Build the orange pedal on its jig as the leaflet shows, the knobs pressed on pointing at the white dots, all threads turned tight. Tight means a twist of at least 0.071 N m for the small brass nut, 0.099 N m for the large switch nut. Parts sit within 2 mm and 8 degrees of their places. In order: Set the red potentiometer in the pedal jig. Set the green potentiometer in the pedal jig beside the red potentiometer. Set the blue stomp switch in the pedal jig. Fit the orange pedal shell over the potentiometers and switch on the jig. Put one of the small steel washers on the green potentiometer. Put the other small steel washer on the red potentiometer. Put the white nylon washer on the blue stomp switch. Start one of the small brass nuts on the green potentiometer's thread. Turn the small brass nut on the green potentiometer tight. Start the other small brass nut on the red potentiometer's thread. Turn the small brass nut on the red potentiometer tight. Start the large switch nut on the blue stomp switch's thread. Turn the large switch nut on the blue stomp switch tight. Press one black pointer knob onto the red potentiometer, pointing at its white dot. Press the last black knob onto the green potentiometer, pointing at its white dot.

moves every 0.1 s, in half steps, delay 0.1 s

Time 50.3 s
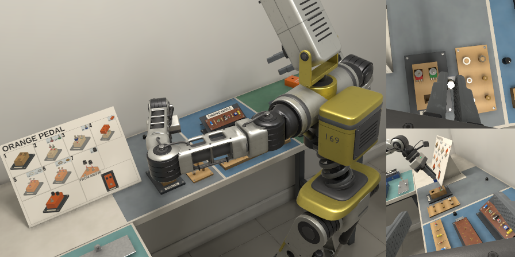C532 R549670613405523480480503598110e630722608 L444709565494590544599500514011e457662469

L478520447500494500500
L483526459500494500500
L489532471
L493530485
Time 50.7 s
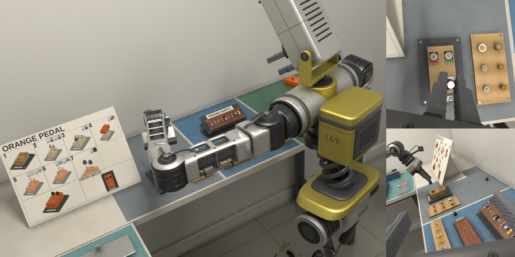C532 R549670612405523480480503598110e630722608 L440714555492590544598500518011e460663460

L497524495
L500514500
hold
hold
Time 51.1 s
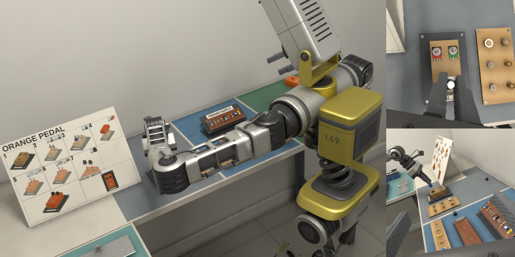C532 R549670613405523480480503598110e630722608 L439719553492590543598500519011e461664459

L500512500
L502526499500498500500
L502530499
L502526499
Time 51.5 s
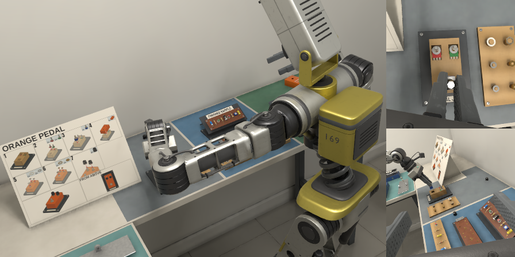C532 R549670613405523480480503598110e630722608 L439723553491590543598500519011e461664459

L500518500
L500514500
L501508502
hold
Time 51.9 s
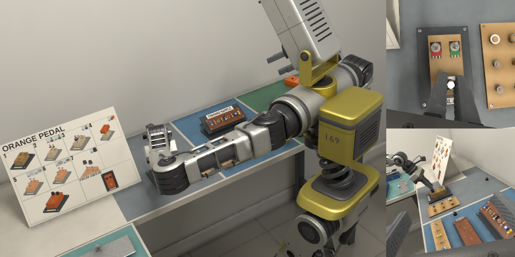C532 R549670613405523480480503598110e630722608 L440727553491590543598500519011e461665460

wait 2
L499502498
L499506498
L499510498
L499510498
